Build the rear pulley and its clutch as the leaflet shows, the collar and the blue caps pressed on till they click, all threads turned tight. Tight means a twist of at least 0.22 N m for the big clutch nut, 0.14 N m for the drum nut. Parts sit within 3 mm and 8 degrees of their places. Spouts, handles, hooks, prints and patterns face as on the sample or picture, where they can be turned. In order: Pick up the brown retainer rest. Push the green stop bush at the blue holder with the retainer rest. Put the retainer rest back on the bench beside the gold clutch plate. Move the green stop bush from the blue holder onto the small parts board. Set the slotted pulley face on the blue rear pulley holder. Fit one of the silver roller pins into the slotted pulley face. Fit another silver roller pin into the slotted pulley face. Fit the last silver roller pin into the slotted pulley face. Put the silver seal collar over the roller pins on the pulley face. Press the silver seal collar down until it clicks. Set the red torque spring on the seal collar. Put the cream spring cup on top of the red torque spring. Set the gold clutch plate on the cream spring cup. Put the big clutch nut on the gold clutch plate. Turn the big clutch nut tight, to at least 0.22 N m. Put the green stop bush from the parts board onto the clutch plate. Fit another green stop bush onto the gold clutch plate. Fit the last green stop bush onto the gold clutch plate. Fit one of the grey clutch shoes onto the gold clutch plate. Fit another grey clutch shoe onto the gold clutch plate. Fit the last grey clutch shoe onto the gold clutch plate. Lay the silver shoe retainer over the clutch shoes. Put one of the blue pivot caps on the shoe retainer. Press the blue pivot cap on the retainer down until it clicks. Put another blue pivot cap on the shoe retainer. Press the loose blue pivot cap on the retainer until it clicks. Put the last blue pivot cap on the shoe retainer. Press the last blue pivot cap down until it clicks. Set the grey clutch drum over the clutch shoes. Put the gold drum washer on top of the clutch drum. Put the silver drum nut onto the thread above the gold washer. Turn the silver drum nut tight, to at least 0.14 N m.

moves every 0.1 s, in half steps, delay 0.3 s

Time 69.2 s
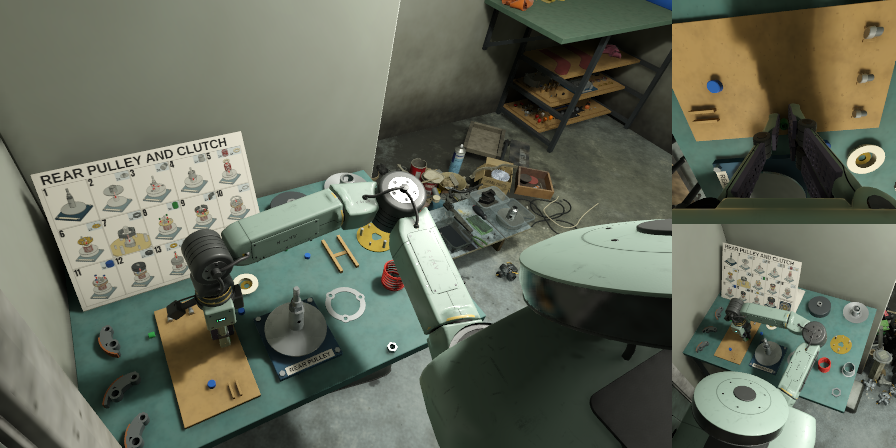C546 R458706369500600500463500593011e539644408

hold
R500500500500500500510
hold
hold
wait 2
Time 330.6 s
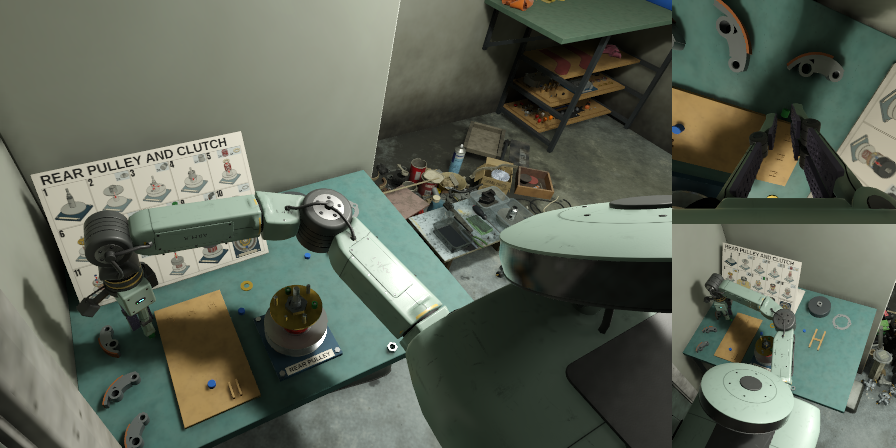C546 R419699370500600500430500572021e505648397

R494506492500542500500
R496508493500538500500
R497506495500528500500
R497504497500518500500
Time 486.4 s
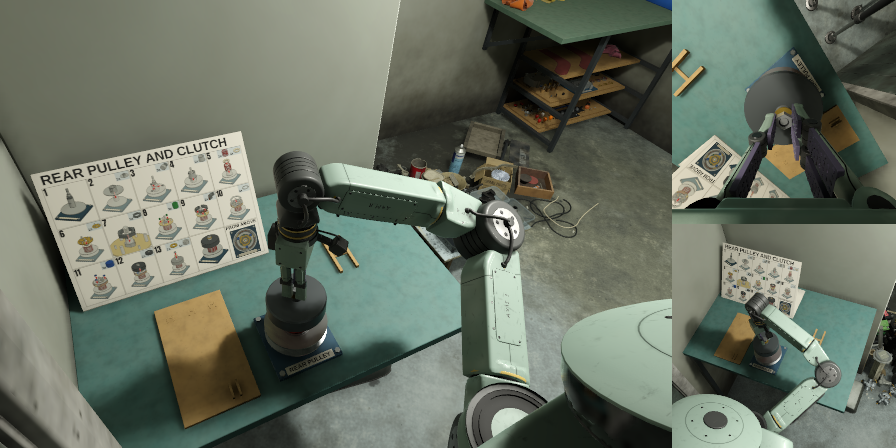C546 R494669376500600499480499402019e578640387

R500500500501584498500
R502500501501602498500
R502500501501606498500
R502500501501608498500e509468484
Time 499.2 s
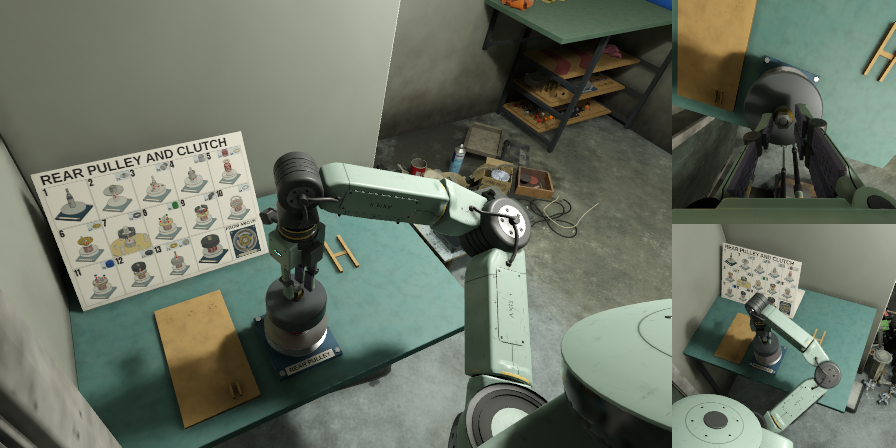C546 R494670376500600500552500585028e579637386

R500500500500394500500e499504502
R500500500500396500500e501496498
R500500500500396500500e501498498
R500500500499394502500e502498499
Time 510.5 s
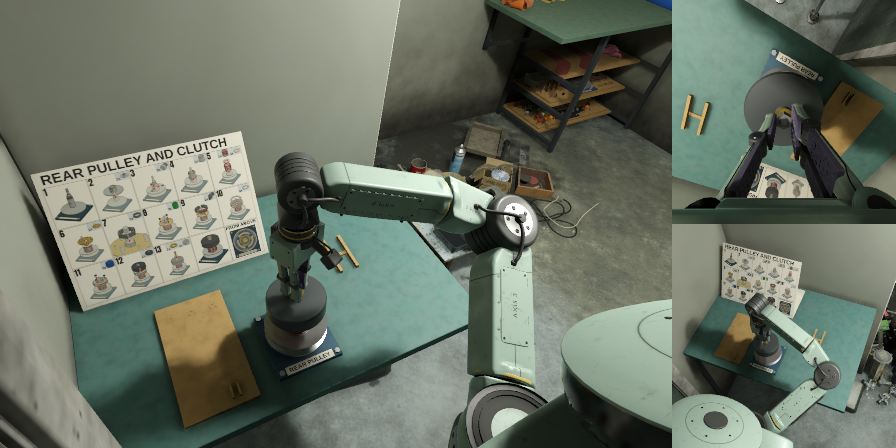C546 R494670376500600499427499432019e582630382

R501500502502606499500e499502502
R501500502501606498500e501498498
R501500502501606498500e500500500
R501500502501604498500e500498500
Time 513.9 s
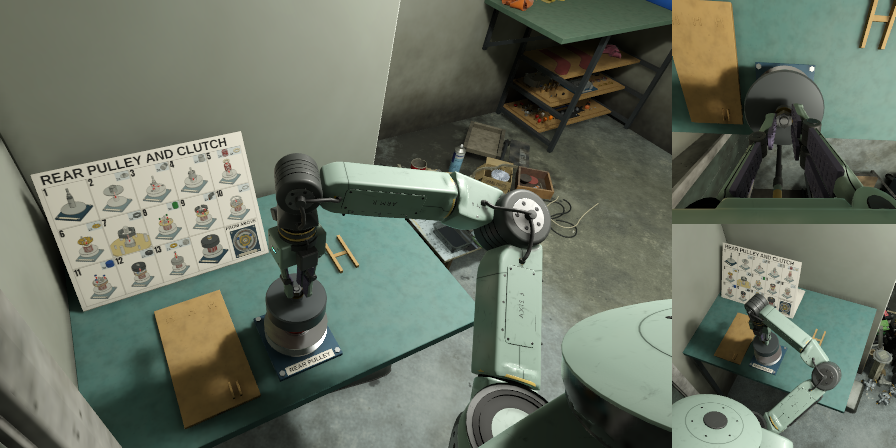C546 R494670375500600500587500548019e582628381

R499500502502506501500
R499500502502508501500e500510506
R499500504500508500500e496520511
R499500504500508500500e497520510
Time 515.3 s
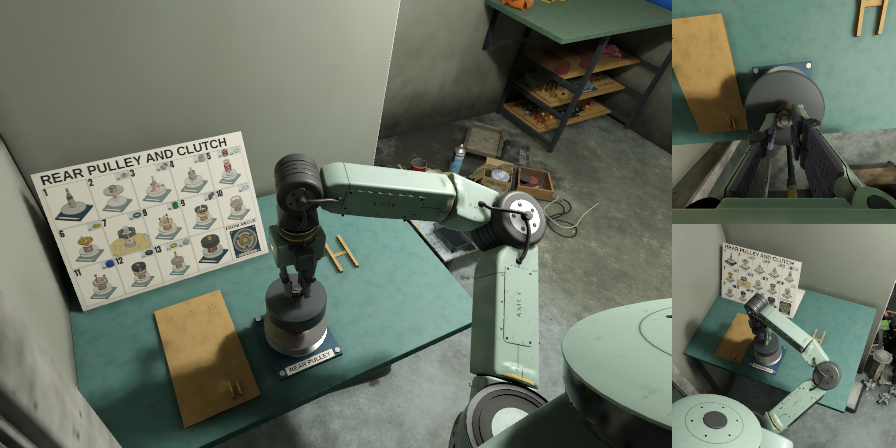C546 R494670375500600500593500537019e582630382

hold
R501500502500502500500
R501500502500506500500
R501500502500508500500
R501500502500508500500
R501500502500508500500
R501500502500508500500
R501500502501506498500
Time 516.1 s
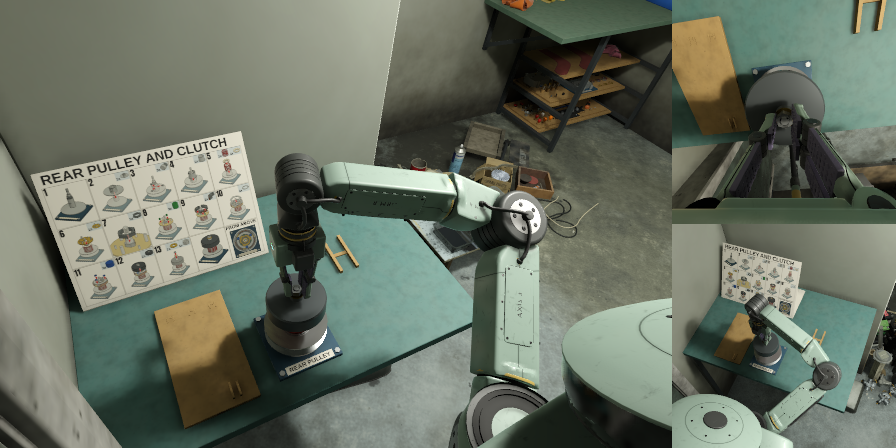C546 R494670376499600500595501532019e582630382

R501500502501506498500
R501500502502508501500
R501500502502508501500
R501500502500508500500
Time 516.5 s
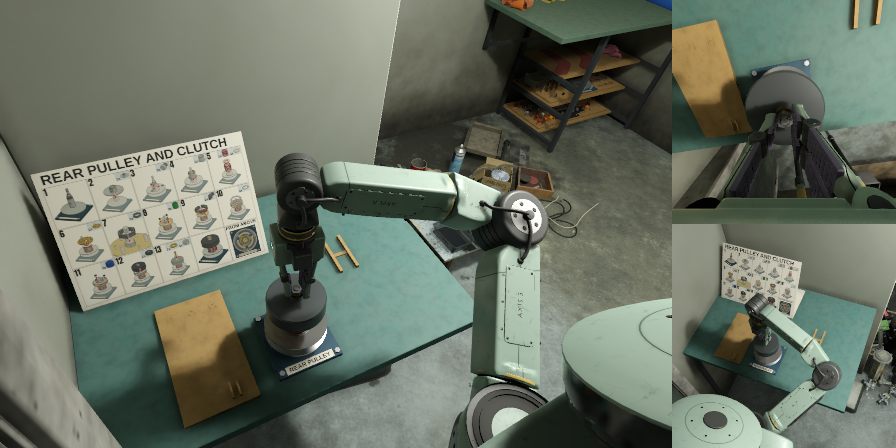C546 R494670376500600499596500528019e582629382

R501500502500508500500
R501500502501508498500
R501500502501508498500
R501500502500506500500
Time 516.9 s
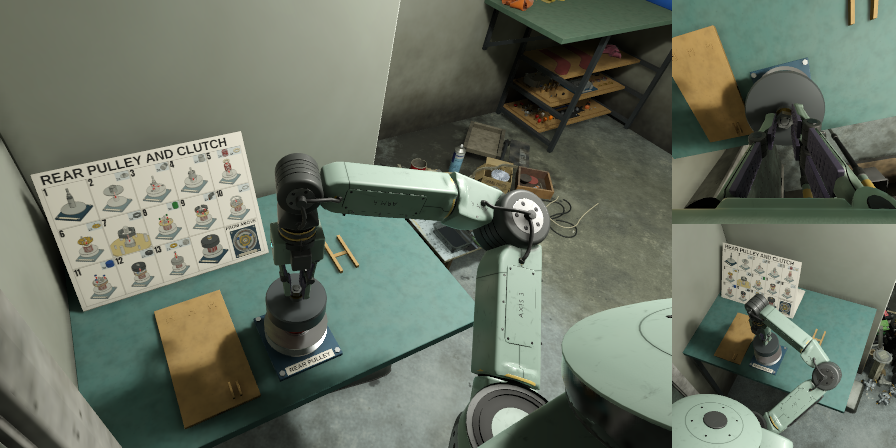C546 R494670376499600500597501522019e583628381

R501500502500506500500
hold
hold
hold
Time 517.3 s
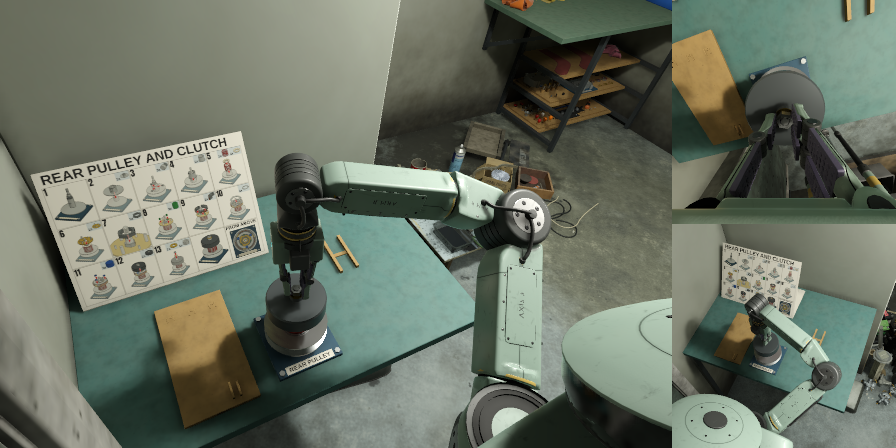C546 R494670376500600500598501518019e582628381

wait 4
R502500501500504500500
R502500501500506500500
R502500501501508498500e499506502
R502500501501508498500e496514507
R502500501500506500500e497516510
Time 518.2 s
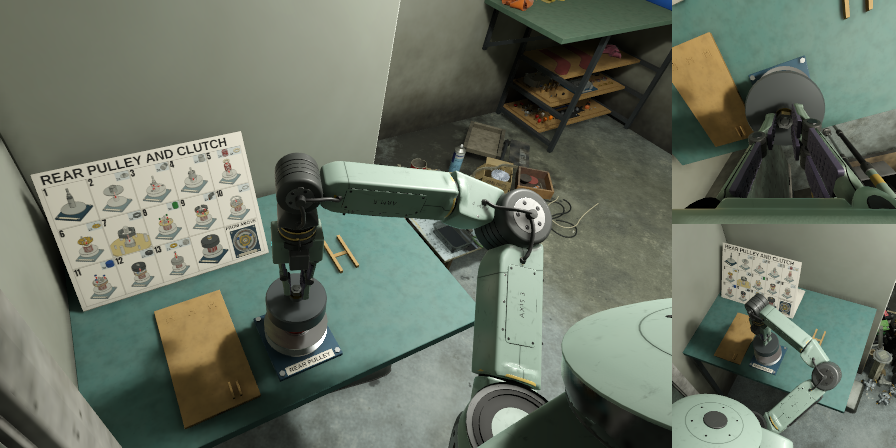C546 R494670376499600500599501515019e583627381

R502500501500508500500e498514508
R502500501500508500500e499508504
R502500501500506500500e500502500
R502500501500506500500
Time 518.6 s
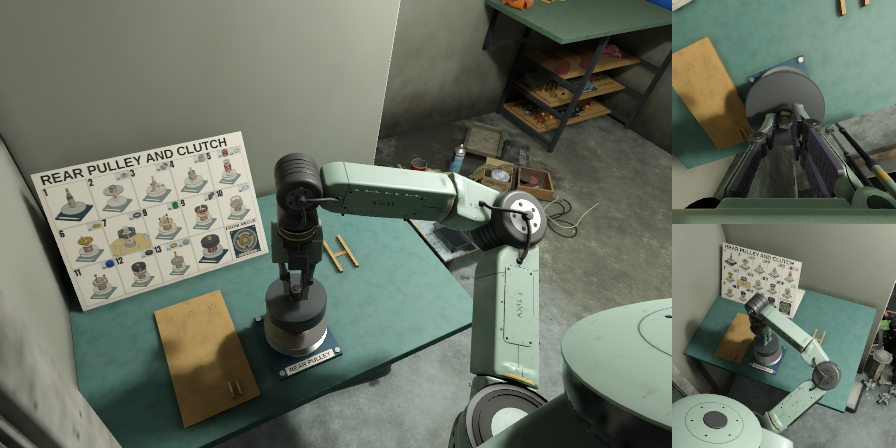C546 R494670376499600500600501509019e582630382

R502500501501508498500
R502500501501508498500
R502500501500508500500
R502500501500506500500
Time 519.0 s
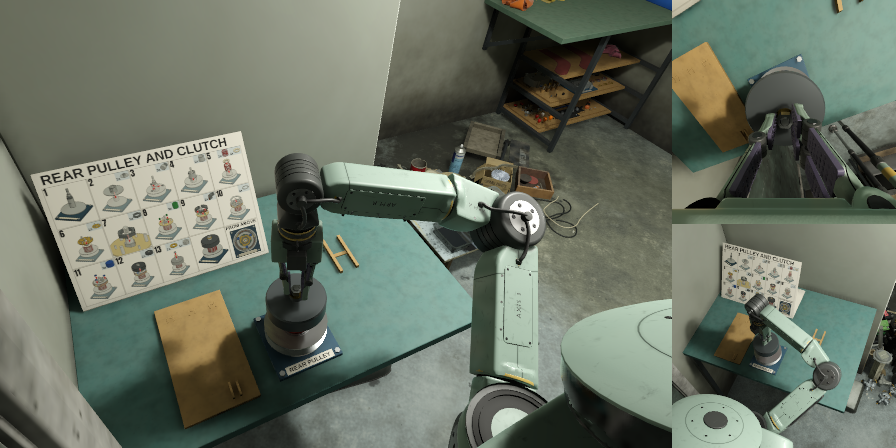C546 R494670376499600500600501504019e582630382

hold
R502500501500502500500
R502500501500504500500
hold
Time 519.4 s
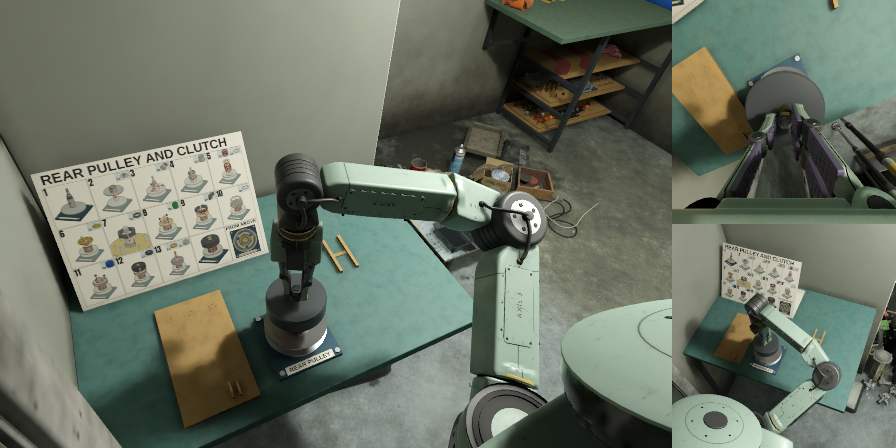C546 R494670376499600500600501500019e582630382

R502500501501502498500
R502500501501504498500
R502500501500506500500
hold
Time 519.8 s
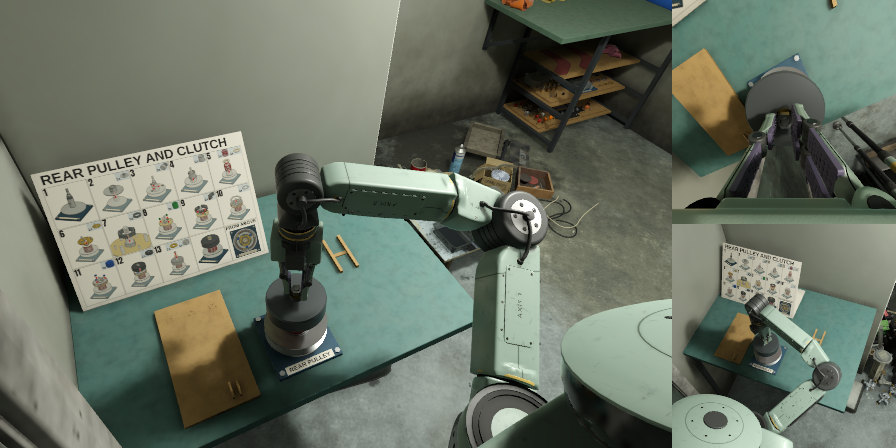C546 R494670376499600500600501499019e582629382

hold
hold
hold
hold
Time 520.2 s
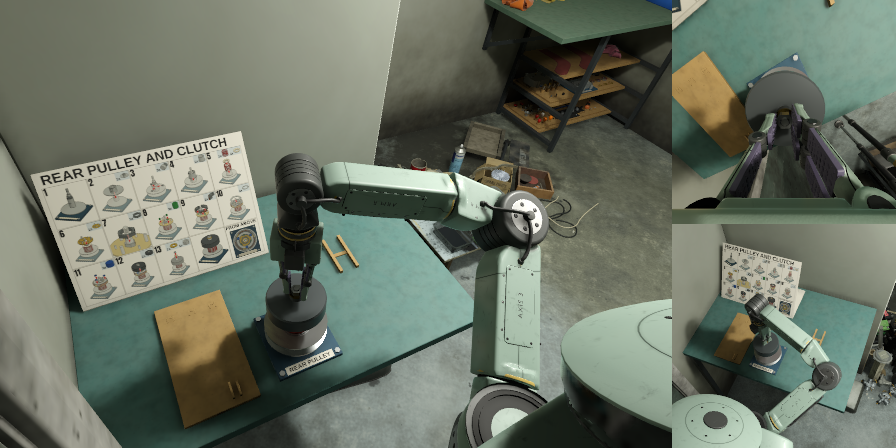C546 R494670376499600500600501496019e582629382

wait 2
R502500501501502498500
R502500501501506498500
R502500501500508500500
R502500501500508500500
R502500501500506500500
R502500501498506499500
R502500501498506499500
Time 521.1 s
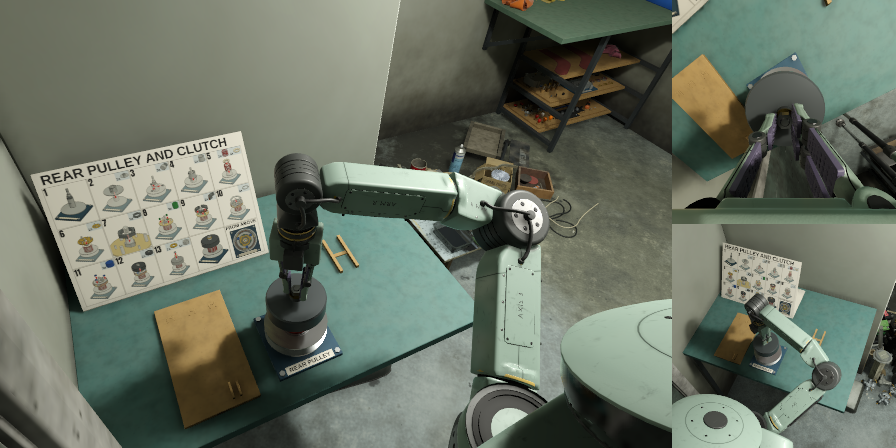C546 R494670376499600500600501491019e582628381

hold
R502500499501502498500
R502500499501502498500
R502500499500502500500
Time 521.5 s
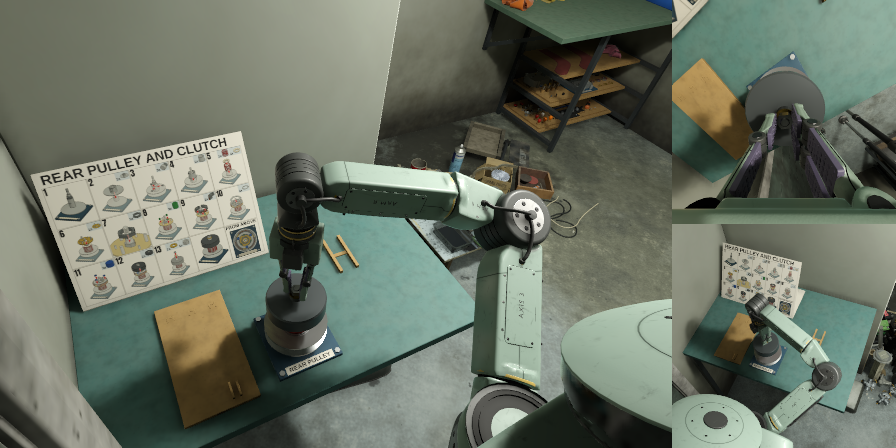C546 R494670376499600500599501487019e583628381

R502500499500502500500
R502500501500504500500
R502500501501506498500
R502500501501508498500
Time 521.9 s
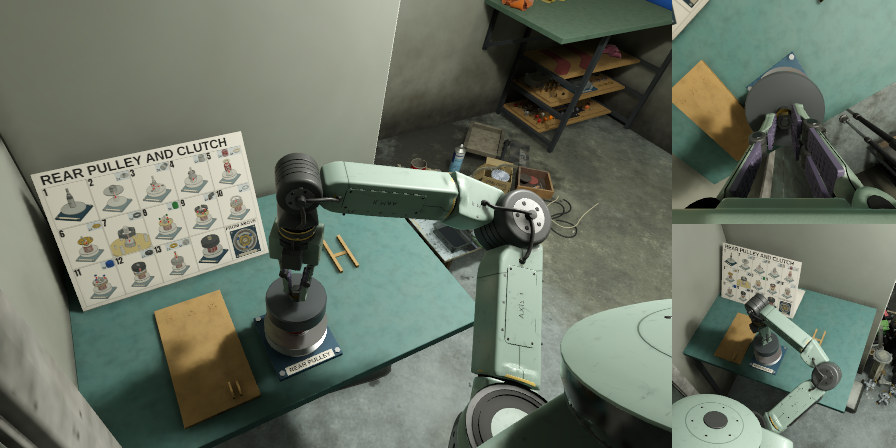C546 R494670376499600500599501485019e583628381

R502500499500508500500
R502500499500506500500e498508506
R502500499498506499500e495516509
R502500501498508499500e495518509
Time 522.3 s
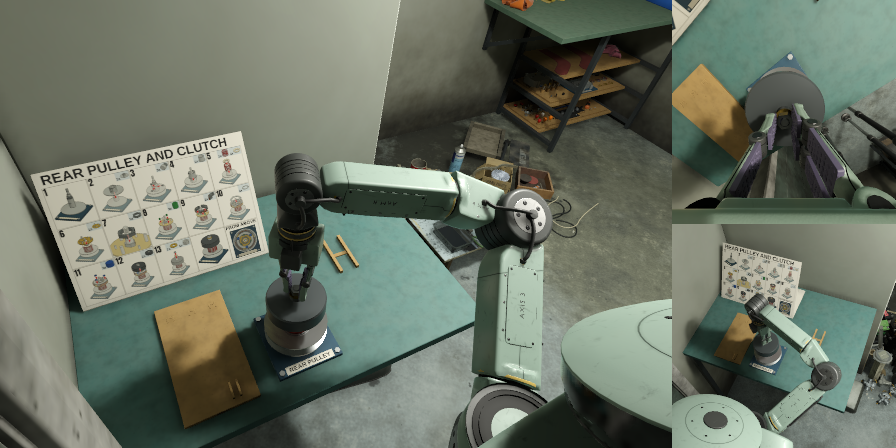C546 R494670376500600500598500481019e583627380

R502500499500508500500e495516509
Re496508505
hold
hold
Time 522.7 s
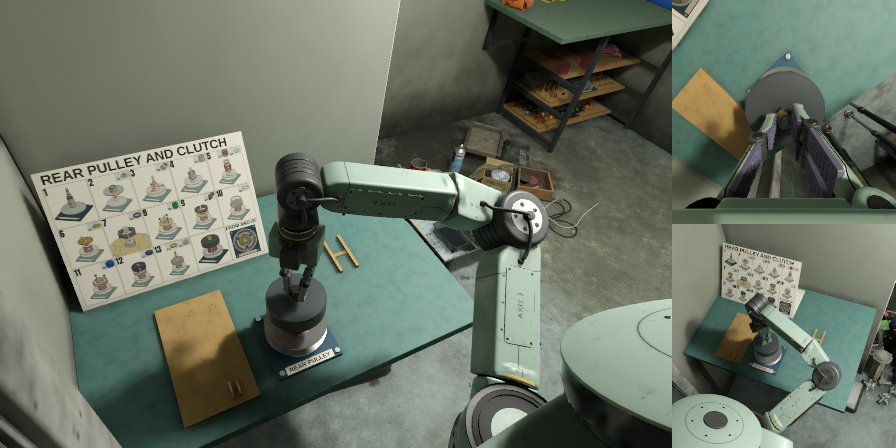C546 R494670376499600500597501476019e582630382

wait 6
R500500500500500500500
hold
hold
hold
R500500500500500500515
hold
hold
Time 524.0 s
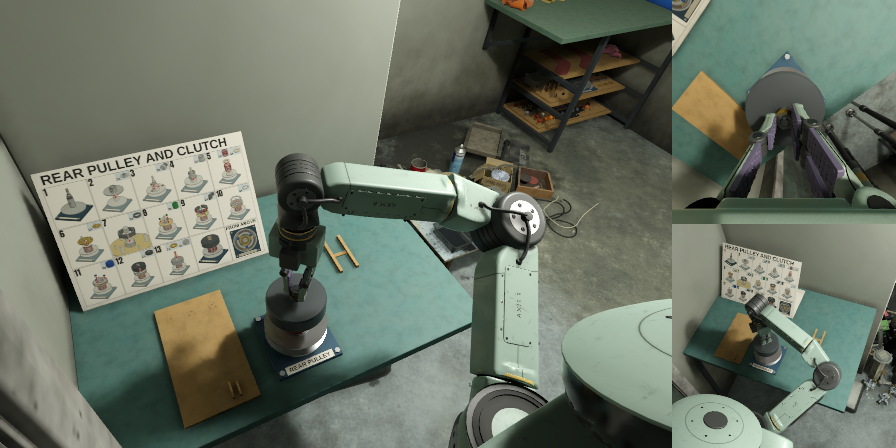C546 R494670376499600500597501475019e582631383

hold
hold
hold
hold
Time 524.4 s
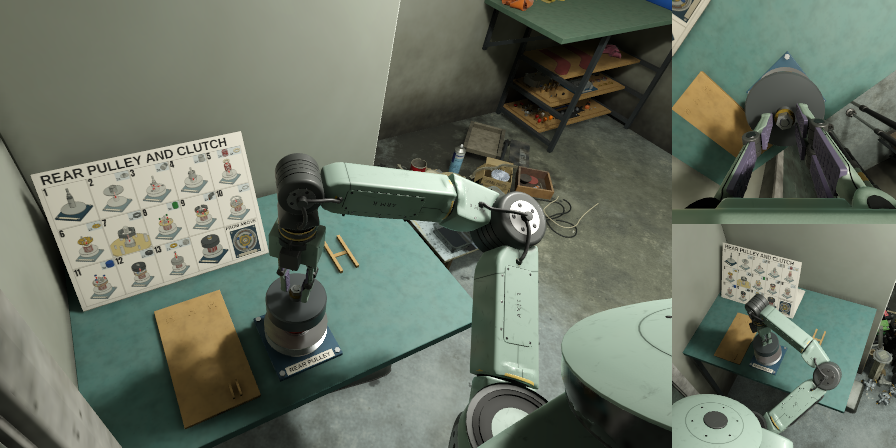C546 R494670376499600500597501475034e582631383

hold
hold
hold
hold
R500502500
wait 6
R501492498499500498500
R502482499
R502466501
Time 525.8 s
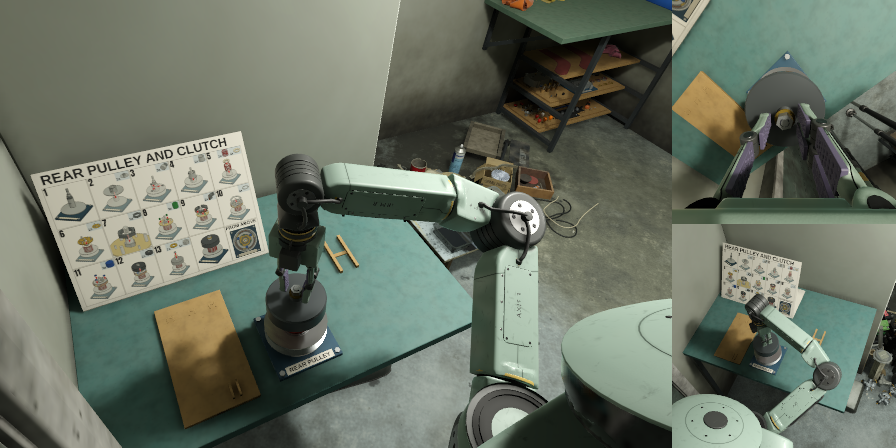C546 R494670376499600500597501475034e582631383

R503454505
R507446512
R513446521501500498526
R520446536
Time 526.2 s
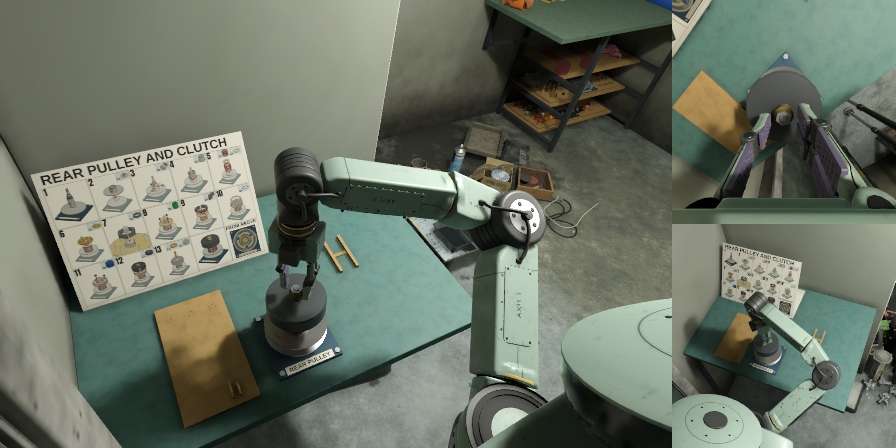C546 R494665376500600500597500475034e581628381

R526448544
R528452546
R524458543
R519468533
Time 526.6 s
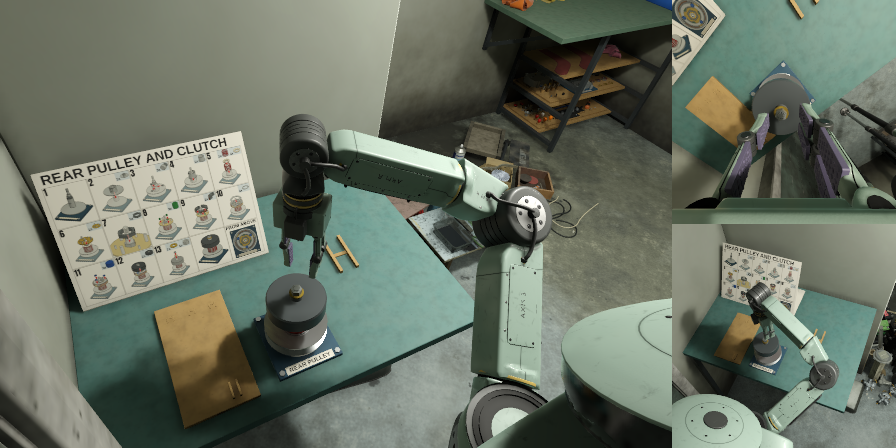C546 R499651383501600500597499475050e582624379

R513480519
R506490508
hold
hold
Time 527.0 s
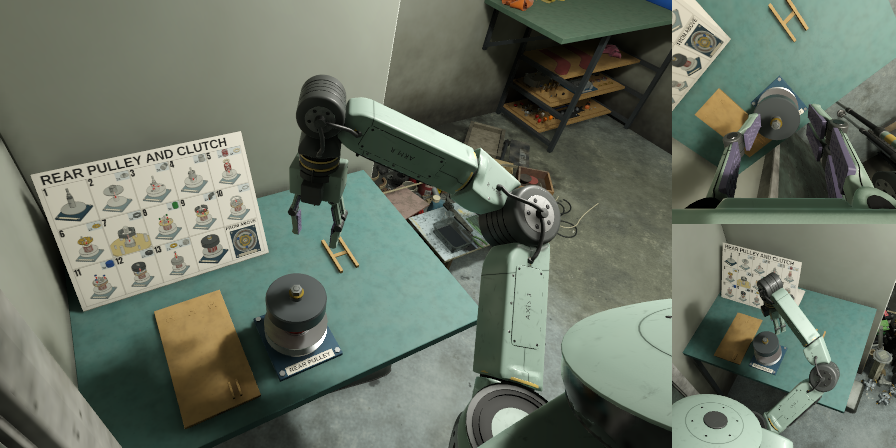C546 R503645390501600500597499475060e583622378

hold
hold
hold
hold
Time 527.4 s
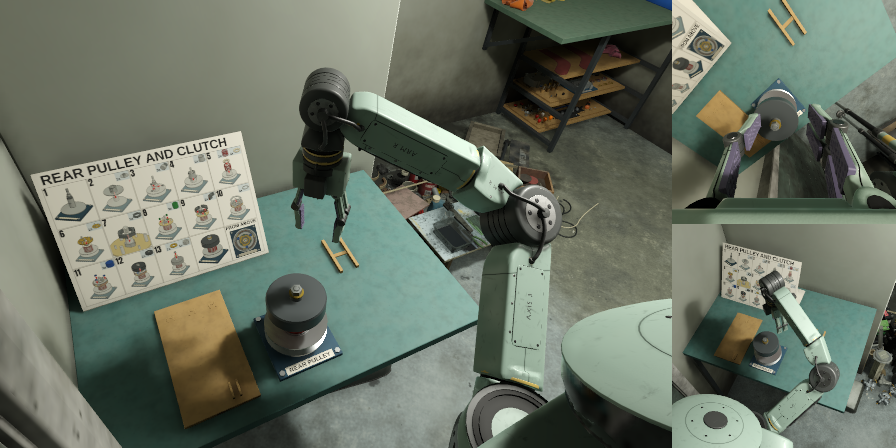C546 R503644391501600500597499475060e583622377

hold
hold
hold
hold
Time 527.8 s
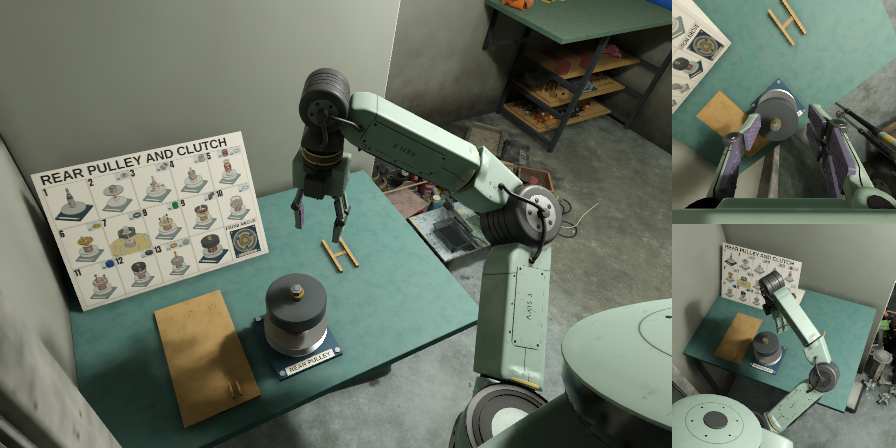C546 R503644391501600500597499475060e583622377

hold
hold
hold
hold
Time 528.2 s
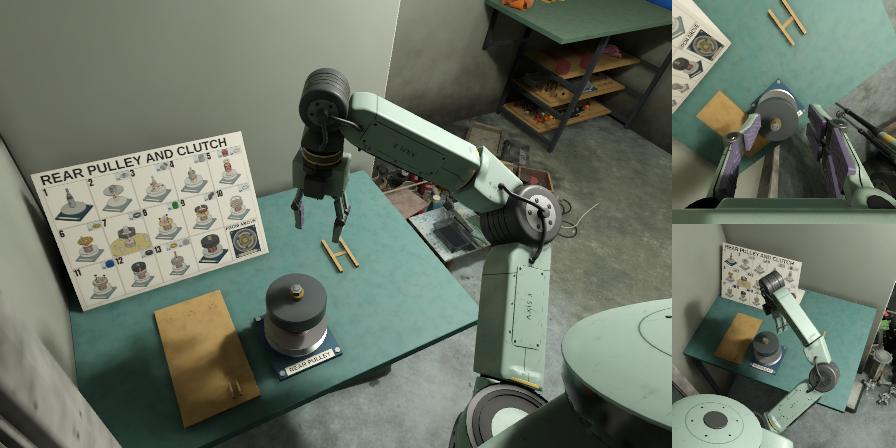C546 R503644391501600500597499475060e583622377

done
